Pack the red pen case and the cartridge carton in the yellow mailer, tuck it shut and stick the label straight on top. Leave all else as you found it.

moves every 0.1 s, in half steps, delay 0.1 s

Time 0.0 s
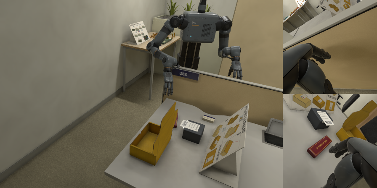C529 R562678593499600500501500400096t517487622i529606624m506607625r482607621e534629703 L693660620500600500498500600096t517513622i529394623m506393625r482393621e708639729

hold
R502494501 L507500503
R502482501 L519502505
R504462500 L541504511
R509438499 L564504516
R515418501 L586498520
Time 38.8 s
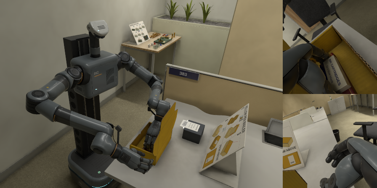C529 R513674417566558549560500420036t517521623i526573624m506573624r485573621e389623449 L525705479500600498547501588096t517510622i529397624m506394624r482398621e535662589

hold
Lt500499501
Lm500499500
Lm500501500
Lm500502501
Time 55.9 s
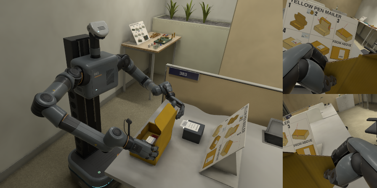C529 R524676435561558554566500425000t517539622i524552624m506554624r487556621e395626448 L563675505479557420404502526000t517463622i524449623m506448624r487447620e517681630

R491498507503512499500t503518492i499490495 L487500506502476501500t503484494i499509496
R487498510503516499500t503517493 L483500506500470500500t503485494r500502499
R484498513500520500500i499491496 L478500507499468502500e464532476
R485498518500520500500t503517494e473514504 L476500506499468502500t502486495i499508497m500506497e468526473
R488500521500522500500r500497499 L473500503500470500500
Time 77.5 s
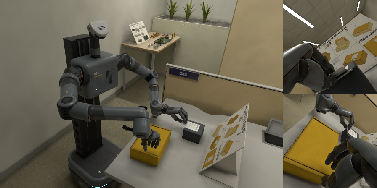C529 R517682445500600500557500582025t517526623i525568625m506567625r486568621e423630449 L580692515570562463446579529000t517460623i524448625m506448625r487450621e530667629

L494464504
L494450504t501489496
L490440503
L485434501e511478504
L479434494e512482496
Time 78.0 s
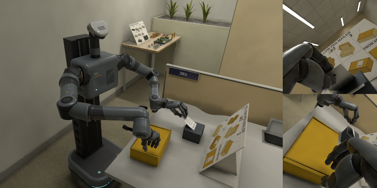C529 R517682445500600500557500582025t517526623i525568625m506567625r486568621e423630449 L577676516570561463446579529000t517460623i524447625m506448625r487451620e532663631

L466444478500498500500e509498476
L450460462e507516455
L434474443500498500500e503530431
L423486432501496498500e497538413
L421492427e490538404
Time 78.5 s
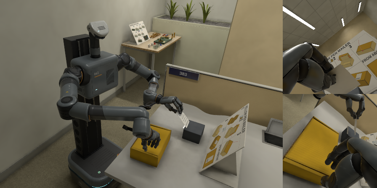C529 R517682445500600500557500582025t517526623i525568625m506567625r486568621e423630449 L561668503571561465445579528000t517460623i524447625m506448625r487451620e533668617

L417494425500498500500e485532400
L417494425500498500500e479526398
L417494425500498500500e473520397
L417494425498498499500e467514397
L420494429e462506404
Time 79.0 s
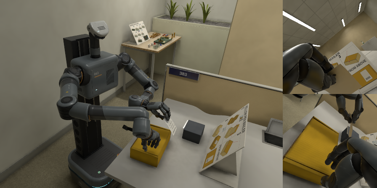C529 R517682445500600500557500582025t517526623i525568625m506567625r486568621e423630449 L541667484572561466445579526000t517460623i524447625m506448625r487451620e526675590

L427494433500498500500e461500412
L436494443e462496425
L456496459
L473498477
L488498491
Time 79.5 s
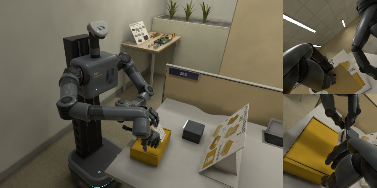C529 R517682445500600500557500582025t517526623i525568625m506567625r486568621e423630449 L526666471572561467445579526000t517460623i524447625m506448625r487451620e518674573

hold
hold
L500500500
hold
L500506500
L499512502
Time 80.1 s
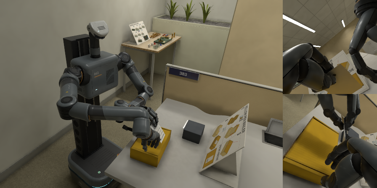C529 R517682445500600500557500582025t517526623i525568625m506567625r486568621e423630449 L526666471572561467444579526000t517460623i524447625m506448625r487451620e517674572

L495524502
L492534505503502499500
L486540508
L483540511503502499500
L476536512
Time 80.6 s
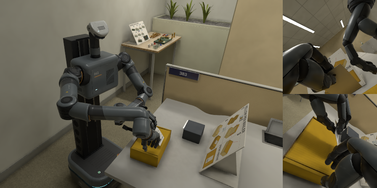C529 R517682445500600500557500582025t517526623i525568625m506567625r486568621e423630449 L523675472572561467446579528000t517460623i524447625m506448625r487451620e516677575

L473534513e492510505
R502500507 L472532513
R506502517 L474534511
R512506530 L479536509
R518510543 L484534509
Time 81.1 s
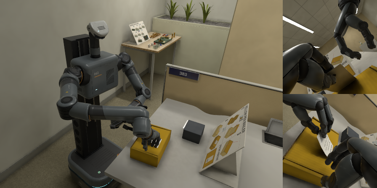C529 R518683447500600500557500582025t517526623i525568625m506567625r486568621e423630450 L517684475572561467446579528000t517460623i524447625m506448625r487451620e513681577

R523512556 L486530508
R525512563e514500503 L490526505
R524514561 L495516502
R522518554 L497510501
R517524545
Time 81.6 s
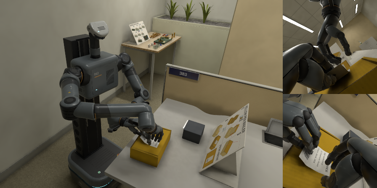C529 R524686462500600500557500582025t517526623i525568625m506567625r486568621e427632451 L514690476572561467446579528000t517460623i524447625m506448625r487451620e511683578

R512528537
R507528526
R506528517
R503524508
R500520504
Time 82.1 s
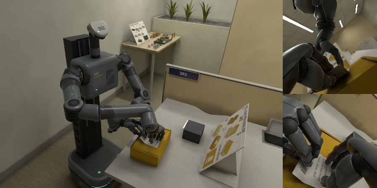C529 R527694470500600500557500582025t517526623i525567625m506567625r486568621e429635452 L514691476572561467446579528000t517460623i524447625m506448625r487451620e511683578

R497522501m500501500
R497524501 Lt501490497i499508497
Rt500502501m500502500
Rt500503500i500499500m500500499
Rt500507499i500497500m500498500
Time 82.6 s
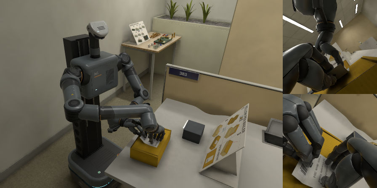C529 R527694470500600499557501582025t517525623i525567624m506568624r486568621e429635452 L514691476572561467446579528000t517460623i524448625m506448625r487451620e511683578

Rt501511497i500494498m500497499
Rt501510498i500495499 Lt501492497i500506497m500504498
Rt501504499i500498500 Lt500497499i500502499m500501499
Rt500498501i500501501m500501501 Lt500501500i500499500m500499500r500499500
Rt500496501i500502501m500502501 Lt500501500i500499500r500498500
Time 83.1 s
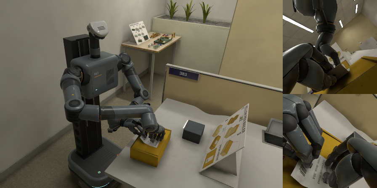C529 R528694471501600500557499582013t517534621i525562623m506564623r486568621e429636452 L514691477572561467446579528000t516461623i524447624m506447625r487451620e511683578

Rt500495501i500503501 L503500499t500502500i500498500m500498500r500497500
Lt500502500i500497500m500497500r500497500
Rt500495501i500503501m500502501 Lt500506500i501493500m500493500r499493500
Rt500494502 Lt500510500i501491500m500490500r499488500
Ri500504501m500502501 Lt500510499r499491500
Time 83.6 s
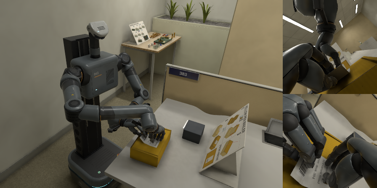C529 R528694471501600500557499582015t517533621i525563623m506565623r486568621e429636452 L514691477572561467446579528008t517466624i525442624m506442624r487445620e511683578

Lt500508499m500496500r499494501
hold
Rm500502501 L499498497
L499498497t499504501r500499500
L501496496
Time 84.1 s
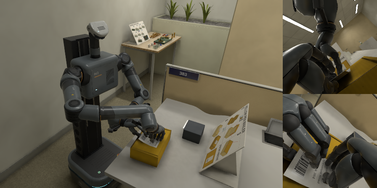C529 R527694471501600500557500582015t517533622i525563623m506565623r486568621e429636452 L514690476572561467446579528022t517474623i525436624m506436625r486436621e511683578

L503496497501500503500t499502501
L503496497503500508500t500500501e503494499
L503498499506500511500t500498500
Rt499493502 L501498498510500519500t500497500
L501500498511498526500t500497500
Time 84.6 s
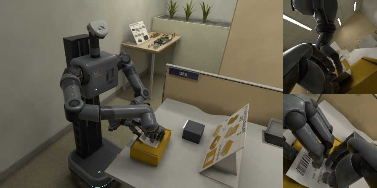C529 R527694471501600500557500582015t517533622i525564623m506565623r486568621e429635452 L515690476568566469441575531022t517475624i525436624m506436625r486436621e511683578

L499498497513498527500
L498498499515500527500t500498500
L496498499513500527500
L494498500510500523500
L490498503507500516500t500499500e494500493
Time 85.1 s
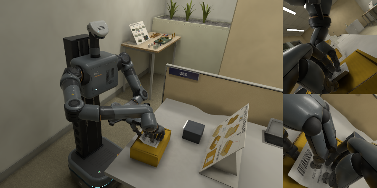C529 R527694471501600500557500582015t517533622i525564623m506565624r486568621e429635452 L513689477549584478425554538019t517472624i525436624m506436625r486436621e507684576

L487496506505498510500e496500494
L479492509t500499500
L472490511501500503500
L470488512
L472488511
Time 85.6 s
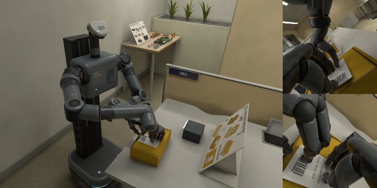C529 R527694471501600500557500582015t517533622i525564623m506565624r486568621e429635452 L506687480544588481421547539018t517471624i525436624m506436625r486436621e505685575

L480490507
L488494504
L496498500
hold
hold
